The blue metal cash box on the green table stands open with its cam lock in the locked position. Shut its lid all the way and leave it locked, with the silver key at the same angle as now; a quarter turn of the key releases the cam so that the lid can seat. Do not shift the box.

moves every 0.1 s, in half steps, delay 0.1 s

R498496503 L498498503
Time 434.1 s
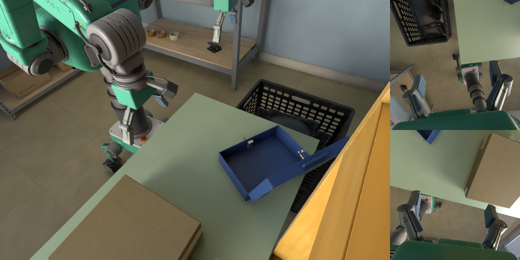C549 R463598343500600500450500413116e396517390 L517594442500600500450500413116e465520507

B500502497
B500506491
B501511482
B502517472
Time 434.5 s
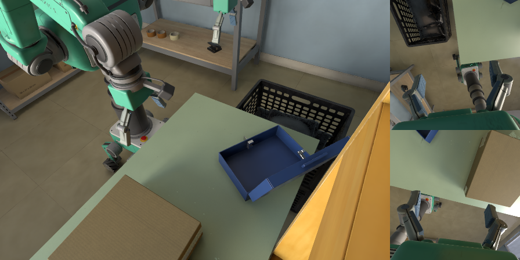C549 R458598343500600501447500415116e394517392 L517594439500600500447500415116e467519507

B502523462
R503496507 L503498507 B503528454
B504533446
B505537439
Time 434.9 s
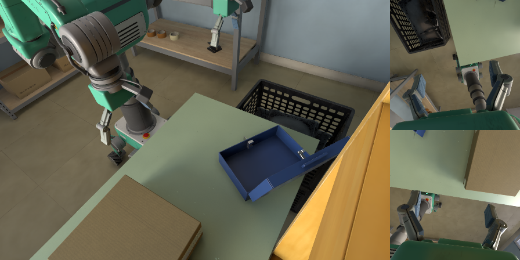C549 R447598344500600500437500422116e389517401 L517594432500600500437500422116e477519505

B505540433
B506543428
B506546423
B506548420
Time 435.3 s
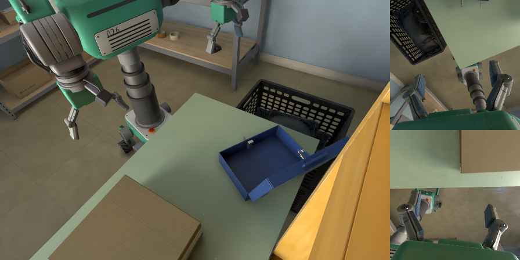C549 R428598348500600500422500437116e383517416 L514594419500600500422500437116e490520499

R501496503 B507549418
B507550417
B507549417
B507549418
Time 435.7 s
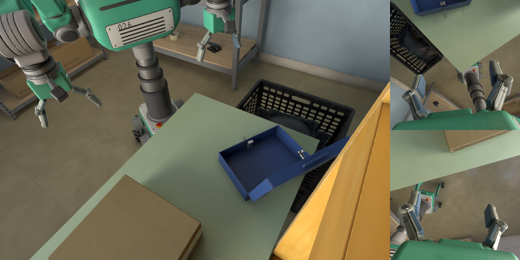C549 R404598359500600500408500461116e379517434 L507594404500600500408500461116e503520489

B507547421
B506545425
B506543429
B505539435
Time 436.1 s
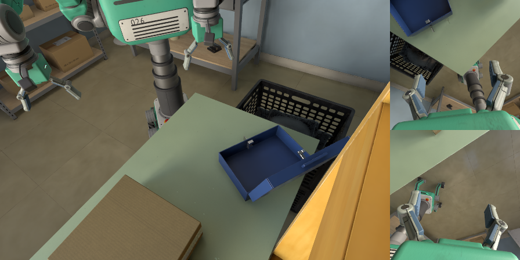C549 R389598371500600500402500480116e380517452 L499594395500600500402500480116e513520477

B504535441
B504531449
B503526457
B502520466
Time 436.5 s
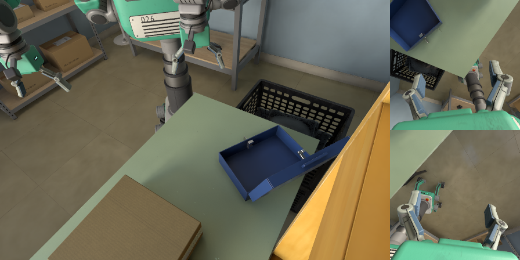C549 R380598382500600500400500495116e383517463 L492594389500600500400500495116e518520468

B501515474
B501510484
B500504493
hold
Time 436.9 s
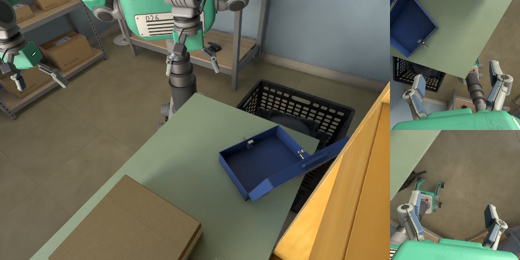C549 R377597386500600500400500501116e384517467 L490594387500600500400500501116e520520464

hold
hold
hold
hold
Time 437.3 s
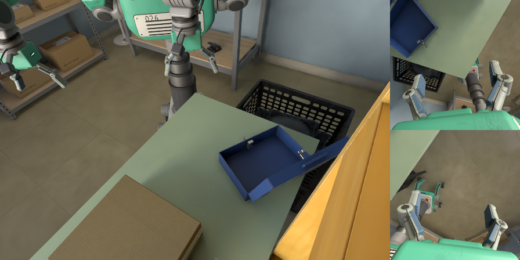C549 R376598386500600500400500501116e384517467 L489594387500600500400500501116e520520464

hold
R512498503493500500500 L514498497502494504500
R525500502487500498500 L527498492504486508500
R541502504478500497500 L545498487505478513500
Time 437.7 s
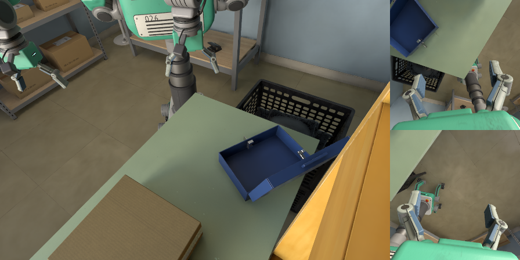C549 R378598386501600496400501501116e385516469 L491594386498600502400498496116e522520463

R553504504471500497500 L557498481506472516496
R557504505468498497500 L562498477508468517500
R558504503468498497500 L562498477508468517490
R558508503471498497500 L562498477508468517500
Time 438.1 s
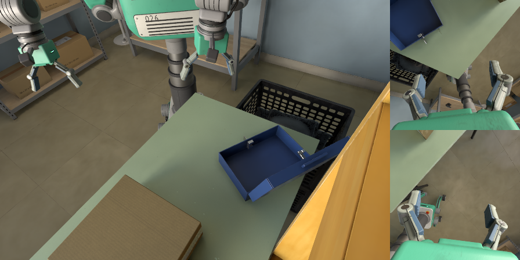C549 R391600386503596471400503499116e389510478 L505594380483598505406485471107e532522459

R560508504471498497492 L562498477506468519485
R564510505468498497500 L563498475506468519500
R566510506468498497487 L563498475508468517494
R569512506468496497500 L561498474508468517500
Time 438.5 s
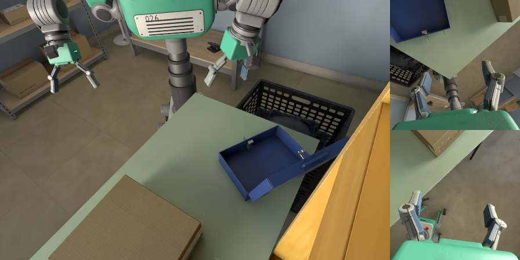C549 R403603387505588453400504497103e395507484 L516594375470595505416476451093e543526456

R574516505470496499494 L560500476508470517493
R579518505470494499500 L560500473508468517500
R583518506471494500494 L560500473508468517494
R585520507474494499500 L558498474508468517500
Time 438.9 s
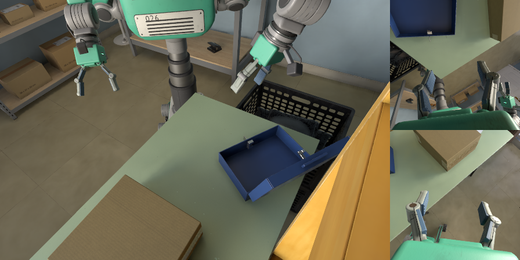C549 R419607388508576435400504493090e407508485 L529595369457590502433470431079e553532452

R586522505477492499494 L557498473508468517493
R583524506481492499500 L556500475508470517500
R576524506486492500500 L548500475508472517500
R547514505491494499500e515514481 L529498486505482511500
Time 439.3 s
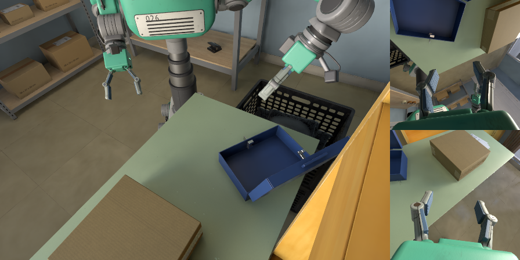C549 R437613388511566425401502487084e422513485 L542595363446584497455468417072e562539449

R515502503e471502475
Re453496473 L493494503498498499500
Re453498473
Re454500471
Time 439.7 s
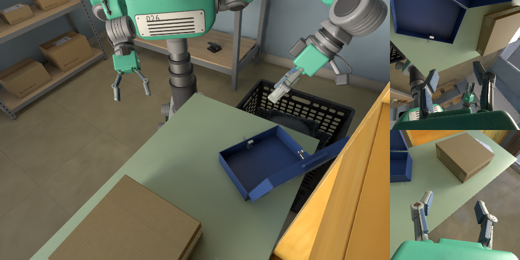C549 R439613389512564425401503486084e414512481 L543595362445583495458467415072e562540449

Re453502470
Re445506467
Re435510463
R499498502500500500493e427516458 L498496503500500500494
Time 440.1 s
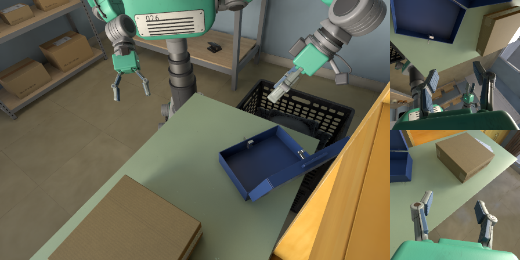C549 R440613389512565425401502486084e402513475 L543596362445583495458467415072e562540449

R519504503497496501500e453524456 L511496495501492506500
R553518504496492499487e502530458 L531498483504480512487
R580526503494490501500e540534459 L550502476508472517500
R589528505494490501480 L554504474509468518490
